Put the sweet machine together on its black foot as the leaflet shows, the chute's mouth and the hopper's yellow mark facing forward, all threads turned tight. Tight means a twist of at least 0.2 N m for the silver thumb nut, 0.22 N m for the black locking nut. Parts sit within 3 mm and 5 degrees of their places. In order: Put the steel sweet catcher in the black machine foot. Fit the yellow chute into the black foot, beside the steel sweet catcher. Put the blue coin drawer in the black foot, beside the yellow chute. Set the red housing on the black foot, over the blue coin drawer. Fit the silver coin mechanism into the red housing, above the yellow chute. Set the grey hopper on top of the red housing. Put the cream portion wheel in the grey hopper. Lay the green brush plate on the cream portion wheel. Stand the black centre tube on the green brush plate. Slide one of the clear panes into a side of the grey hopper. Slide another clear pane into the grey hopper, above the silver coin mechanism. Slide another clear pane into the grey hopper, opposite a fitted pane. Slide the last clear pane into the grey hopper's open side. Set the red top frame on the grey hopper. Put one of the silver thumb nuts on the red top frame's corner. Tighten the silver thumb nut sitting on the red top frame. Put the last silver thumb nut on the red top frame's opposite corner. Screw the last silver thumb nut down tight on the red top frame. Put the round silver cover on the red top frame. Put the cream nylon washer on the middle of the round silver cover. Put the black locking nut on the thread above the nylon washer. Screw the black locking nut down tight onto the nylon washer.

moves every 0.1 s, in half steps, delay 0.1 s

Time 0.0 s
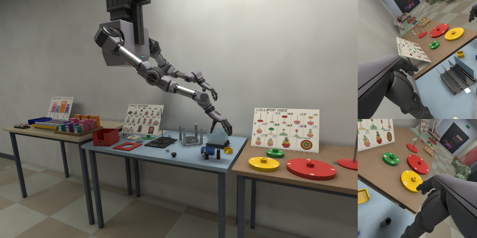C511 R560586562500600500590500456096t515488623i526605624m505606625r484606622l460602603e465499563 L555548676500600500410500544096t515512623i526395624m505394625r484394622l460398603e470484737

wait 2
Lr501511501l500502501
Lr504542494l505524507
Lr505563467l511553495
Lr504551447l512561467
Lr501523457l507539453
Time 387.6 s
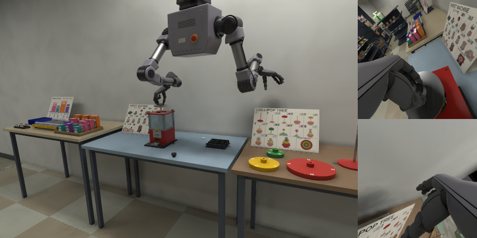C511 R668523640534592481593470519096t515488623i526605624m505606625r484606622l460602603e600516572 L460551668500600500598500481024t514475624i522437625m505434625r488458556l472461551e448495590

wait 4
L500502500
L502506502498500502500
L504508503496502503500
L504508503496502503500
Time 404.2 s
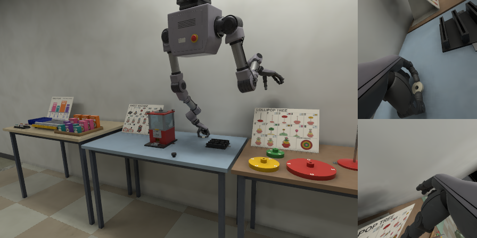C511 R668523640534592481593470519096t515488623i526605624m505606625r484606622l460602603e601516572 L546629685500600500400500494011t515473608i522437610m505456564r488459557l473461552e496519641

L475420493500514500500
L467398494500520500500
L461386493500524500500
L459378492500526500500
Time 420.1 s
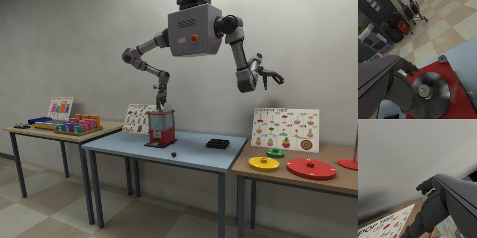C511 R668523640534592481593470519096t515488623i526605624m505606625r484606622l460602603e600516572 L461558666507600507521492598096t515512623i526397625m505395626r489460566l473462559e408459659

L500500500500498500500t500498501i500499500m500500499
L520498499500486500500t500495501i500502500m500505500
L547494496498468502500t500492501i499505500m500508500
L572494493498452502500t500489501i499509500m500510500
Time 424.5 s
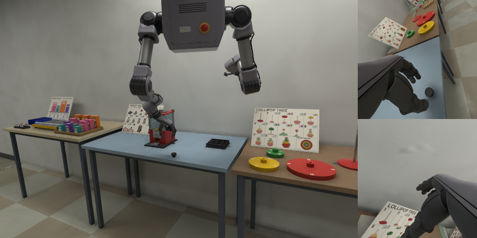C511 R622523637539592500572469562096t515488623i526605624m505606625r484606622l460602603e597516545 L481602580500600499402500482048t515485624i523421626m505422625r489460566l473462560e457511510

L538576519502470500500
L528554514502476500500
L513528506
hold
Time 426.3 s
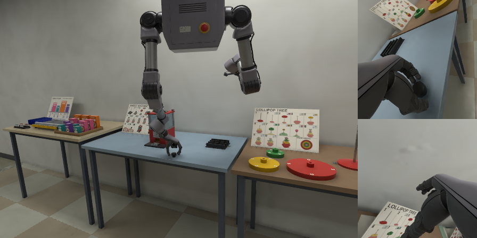C511 R622523637539592500572470562096t515488623i526605624m505606625r484606622l460602603e597516545 L486625583500600500405500468048t515485624i523421626m505422625r489460566l473462560e465517525

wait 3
Lt500498500i500502500m500502500
Lt500495500i500505500m500505500
Lt500495500i500505500
Lt500495500i499505500m500505500
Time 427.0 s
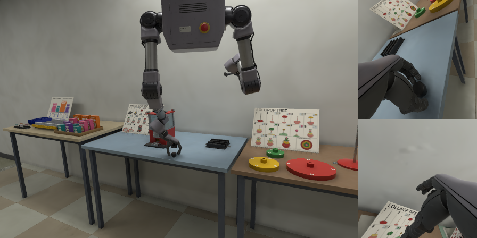C511 R622523637539592500572470562096t515488623i526605624m505606625r484606622l460602603e597516545 L487625583500600500405500468039t515481624i523426626m505426625r489460566l473462560e465517525

Lt500496500i499506500m500505500
Lt500496500i499506500m500505500
Lt500496500i499506500m500505500
Lt500496500i499506500m500505500
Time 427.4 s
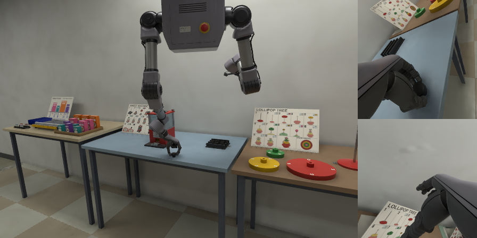C511 R622523637539592500572470562096t515488623i526605624m505606625r484606622l460602603e597516545 L487625583500600500405500468031t515477624i522432626m505431625r489460566l473462560e465517525

Lt500498499i500502499m500501499
Lt501489497i500505498m500504498r500499498l500500498
Lt501481495i499508497m500507497r500500497
Lt502480495i499509498m500508497r500500497l500500497
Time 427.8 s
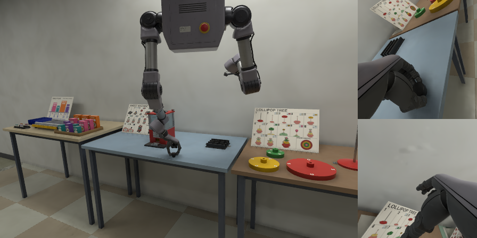C511 R622523637539592500572470562096t515488623i526605624m505606625r484606622l460602603e597516545 L487625583500600500405500468028t515476624i522433625m505432625r489460564l473462559e465517525

L498494500i499510497m500509497r500500497
L496468503500496500500r500500497l500500498
L489438507500490500500r500500497l500500498
L480408511500482500500r500500497l500500498
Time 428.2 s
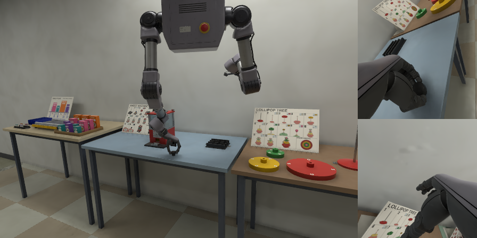C511 R622523637539592500572470562096t515488623i526605624m505606625r484606622l460602603e597516545 L485616584500600500407500463028t515476624i522433625m505432625r489460560l473462556e464515520

L470390514500476500500
L465378518500472500500i499510498r500499497l500499498
L465378518500472500500
L465376520500470500500
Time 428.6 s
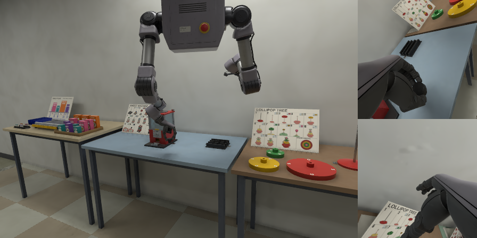C511 R622523637539592500572470562096t515488623i526605624m505606625r484606622l460602603e597516545 L479594587500600500415500448028t515476624i522433625m505432625r488459557l473462554e459509506

L465376520500470500500r500499499l500499498
L465376520500470500500
L465376520500470500500
L465376522500468500500r500499499l500499499
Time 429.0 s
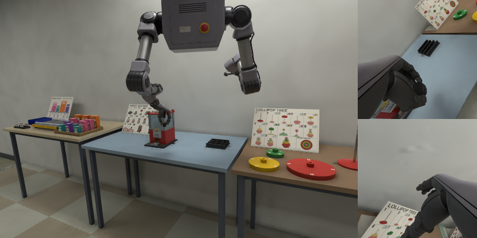C511 R622523637539592500572470562096t515488623i526605624m505606625r484606622l460602603e597516545 L472568591500600500428500430028t515476624i522433625m505432625r488458556l472461552e450503498

L464380526500464500500
L463404535500454498500
L459430547500442500500
L462456556500436500500
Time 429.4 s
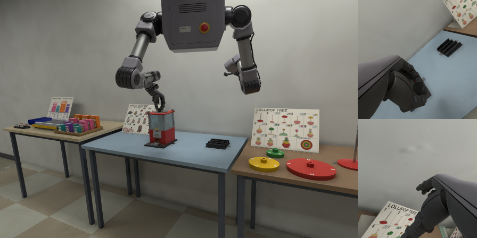C511 R622523637539592500572470562096t515488623i526605624m505606625r484606622l460602603e597516545 L462546600500600500460500408028t515476624i522433625m505432625r488457555l472460551e442501498

L466476558500434500500
L468492556502434500500
L470498559502432502500
L474500557500436502500
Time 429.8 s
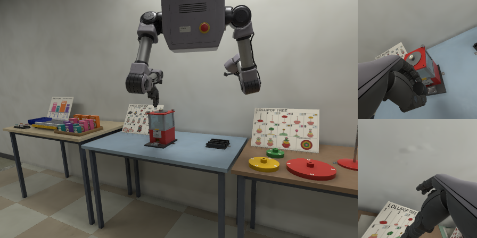C511 R622523637539592500572469562096t515488623i526605624m505606625r484606622l460602603e597516545 L457544611501600500501500400028t515476624i522433625m505432625r488457555l472460551e455509507

L476500559500436502500
L480500560500434502500
L484500562500434502500
L487500565500434502500
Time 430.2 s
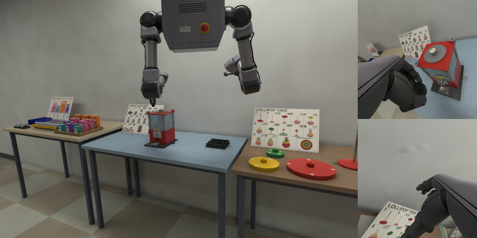C511 R623523637539592500572469562096t515488623i526605624m505606625r484606622l460602603e597516545 L452544623501600500547499412028t515476624i522433625m505432625r488457555l472460551e469516523

L489500565500434502500
L495500568500434502500
L499500568500434502500
L503502569500434502500
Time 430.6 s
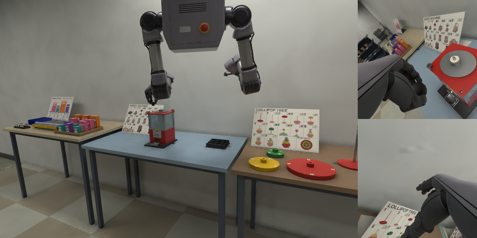C511 R622523637539592500572469562096t515488623i526605624m505606625r484606622l460602603e597516545 L451544637501600500582499443028t515476624i522433625m505432625r488457555l472460551e477518544

L507506570500434500500
L515510571500436500500
L520512575500436502500
L528516576500436502500
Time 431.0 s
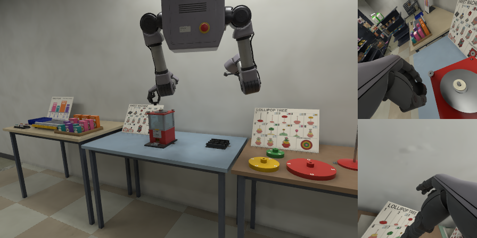C511 R622523637539592500572469562096t515488623i526605624m505606625r484606622l460602603e597516545 L454547654500600500600500494028t515476624i522433625m505432625r488457555l472460551e481514569

L533518573500438500500
L533516567500446500500
L527514554500456500500
L514510528500474500500
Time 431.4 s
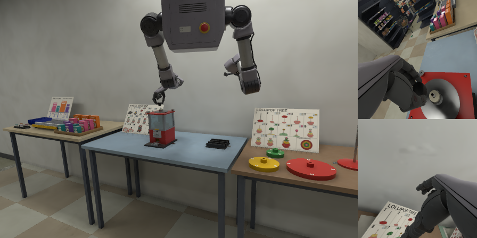C511 R622523637539592500572469562096t515488623i526605624m505606625r484606622l460602603e597516545 L460550666500600500596500528028t515476624i522433625m505432625r488457555l472460551e484503592

L503502508
hold
L500500500
hold
hold
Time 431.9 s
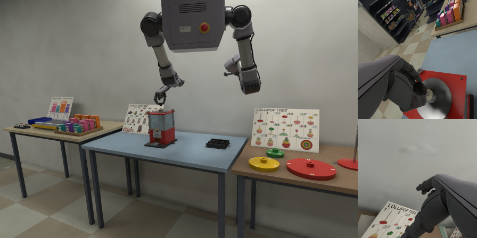C511 R622523637539592500572470562096t515488623i526605624m505606625r484606622l460602603e597516545 L461550667500600500595500532028t515476624i522433625m505432625r488457555l472460551e484502594

hold
L500502500
L500506500
L500510502
L500510502498500498500
L500508502
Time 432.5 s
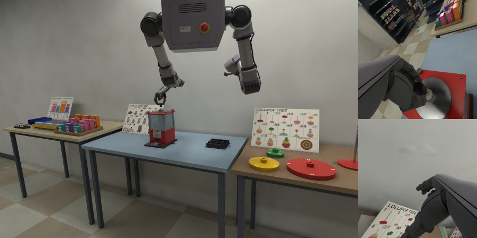C511 R622523637539592500572470562096t515488623i526605624m505606625r484606622l460602603e597516545 L461552667500600499595500532028t515476624i522433625m505432625r488457555l472460551e484501594

L500508502
L500510500
L500510500
L500500500
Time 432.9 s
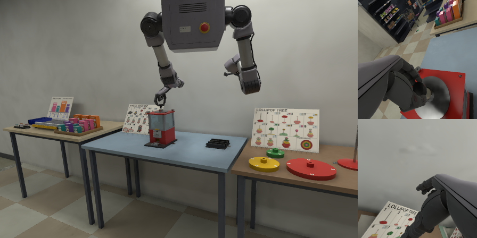C511 R622523637539592500572469562096t515488623i526605624m505606625r484606622l460602603e597516545 L461553667501600499595500532028t515476624i522433625m505432625r488457555l472460551e484501595

hold
hold
hold
hold
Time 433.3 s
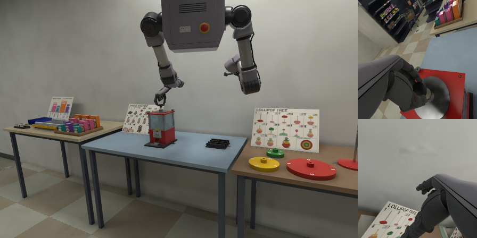C511 R622523637539592500572470562096t515488623i526605624m505606625r484606622l460602603e597516545 L461553667501600499595500532028t515476624i522433625m505432625r488457555l472460551e484501595

hold
L500498500
L500494500
hold
hold
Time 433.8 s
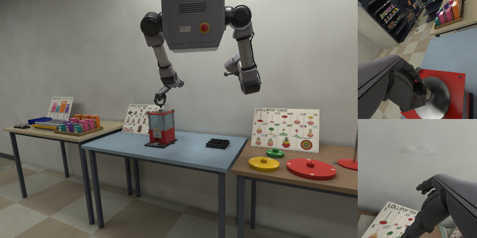C511 R622523637539592500572470562096t515488623i526605624m505606625r484606622l460602603e597516545 L461553667501600499595500532028t515476624i522433626m505432625r488457555l472460551e484501595

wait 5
L500502502
L500506502498500502500
L500508502
L500508500
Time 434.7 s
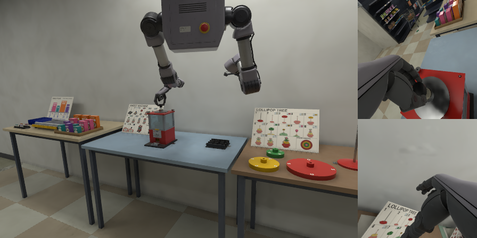C511 R622523637539592500572469562096t515488623i526605624m505606625r484606622l460602603e597516545 L461554668500600498595501532028t515476624i522433626m505432625r488457555l472460551e484500595

L500510500
L500496500
hold
hold
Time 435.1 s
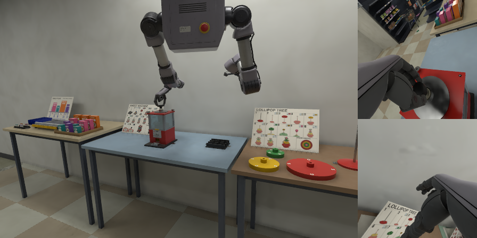C511 R622523637539592500572470562096t515488623i526605624m505606625r484606622l460602603e597516545 L461554667500600498595501532028t516475624i522433626m505432625r488457555l472460551e484501595

hold
hold
hold
L502500498
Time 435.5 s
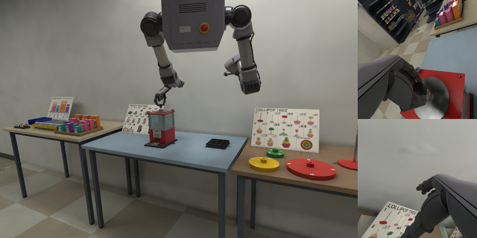C511 R622523637539592500572470562096t515488623i526605624m505606625r484606622l460602603e597516545 L461553668500600498595501532027t515475624i522433626m505432625r488457555l472460551e484500595

L502498498
L500498500
L498498500
hold
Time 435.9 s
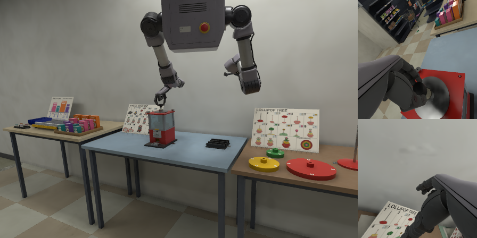C511 R622523637539592500572470562096t515488623i526605624m505606625r484606622l460602603e597516545 L461553668500600498595501532027t515475624i522433626m505432625r488457555l472460551e484501595

hold
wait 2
Lt500482495i499511496
hold
hold
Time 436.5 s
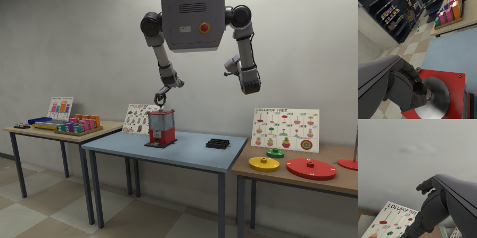C511 R622523637539592500572470562096t515488623i526605624m505606625r484606622l460602603e597516545 L461553668500600498595501532027t515475624i522433625m505432625r488457555l472460551e484501595

L502502500
L503504496
L503506496
L500510498t503481495i499510497
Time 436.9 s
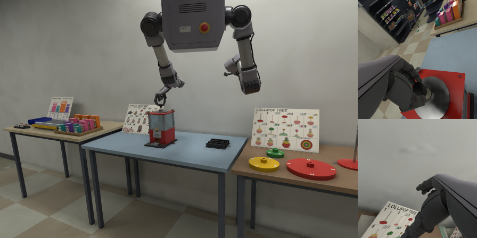C511 R622523637539592500572470562096t515488623i526605624m505606625r484606622l460602603e597516545 L461553667500600498595501532027t514476624i522434625m505432625r488457555l472460551e484501595

L500500500
hold
L500500498
hold
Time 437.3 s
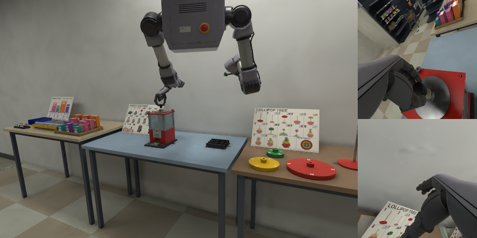C511 R622523637539592500572470562096t515488623i526605624m505606625r484606622l460602603e597516545 L461553667500600498595501532027t515476624i522434625m505433625r488457555l472460551e484501595

hold
hold
L500498500
L500494500
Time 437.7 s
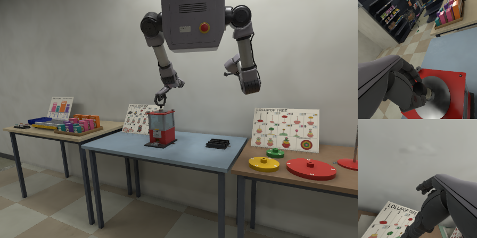C511 R622523637539592500572470562096t515488623i526605624m505606625r484606622l460602603e597516545 L461553667500600498595501532027t515476624i522434625m505433625r488457555l472460551e484501595

hold
hold
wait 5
L500502502
L500504502
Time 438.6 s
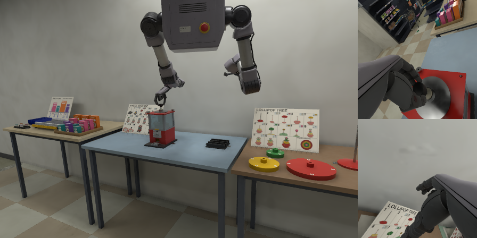C511 R622523637539592500572470562096t515488623i526605624m505606625r484606622l460602603e597516545 L461553667500600498595501532027t515476624i522434625m505433625r488457555l472460551e484501595

L500508502498500500500
L500510502
L500500500500500500500
hold
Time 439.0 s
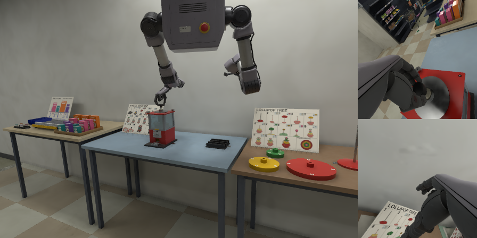C511 R622523638539592500572469562096t515488623i526605624m505606625r484606622l460602603e597516545 L461553668500600497595501532027t515476624i522434625m505433624r488457555l472460551e484500596

hold
hold
hold
L500500500
hold
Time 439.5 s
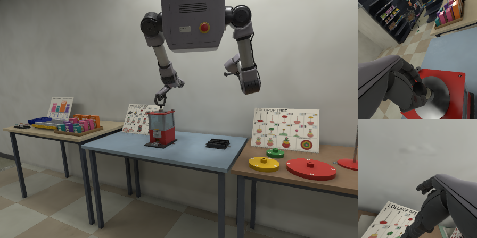C511 R622523637539592500572470562096t515488623i526605624m505606625r484606622l460602603e597516545 L461553668500600498595501532027t515476624i522434625m505433625r488457555l472460551e484500595

L500498500
L500496500t504481495m500508498
L500496500
hold
hold
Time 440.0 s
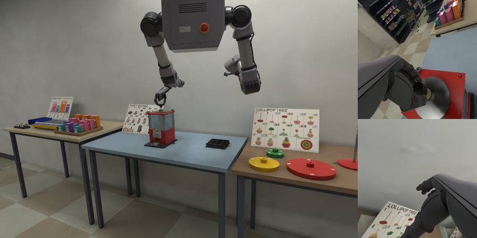C511 R622523637539592500572470562096t515488623i526605624m505606625r484606622l460602603e597516545 L461553668500600498595501532027t517476624i522434625m505433625r488457555l472460551e484500595

hold
Lt501480495i499510498
hold
hold
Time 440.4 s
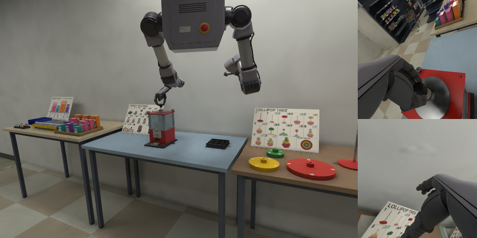C511 R622523637539592500572470562096t515488623i526605624m505606625r484606622l460602603e597516545 L461553668500600498595501532027t516475624i522433625m505433625r488457555l472460551e484500595

hold
hold
L498500500500502498500
L494504497
L494508497500500498500t500481495
